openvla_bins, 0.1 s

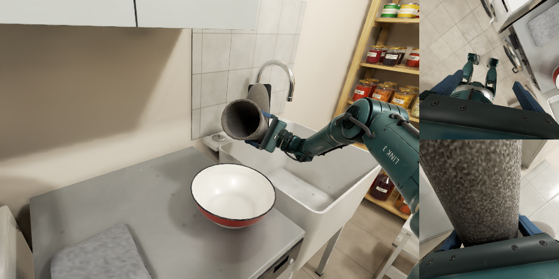R 138 -56 793, -83 -44 35, 40 -90 -16, 95. L -2 151 9, -4 88 47, 14 -46 88, 110. Camera 1350, 4 -88 -47

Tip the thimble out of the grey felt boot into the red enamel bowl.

128 128 129 129 129 127 199 128 128 128 128 128 128 255
